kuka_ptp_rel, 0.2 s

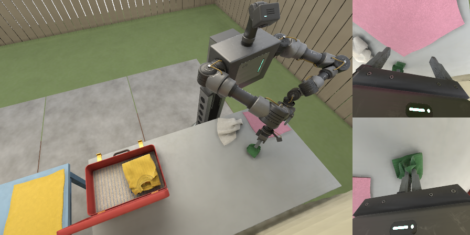R joints 85 -18 -128 88 -78 -5 -4, 428 -47 57, 15 -38 -91, 33 -85 41, 5. L joints 74 47 -105 135 -55 -32 100, 361 186 111, 16 -34 -93, 91 42 0, 104. Torso joints 799. Base. Camera 626 -744 1146, -51 26 -82, 49 87 -3

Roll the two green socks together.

R: PTP_REL {A1 -0.17, A2 1.08, A3 1.04, A4 0.66, A5 1.73, A6 -0.56, A7 -0.68}
R: GRIP(3.8)
L: PTP_REL {A1 0.04, A2 -0.10, A3 -0.01, A4 -0.01, A5 -0.06, A6 -0.01, A7 0.11}
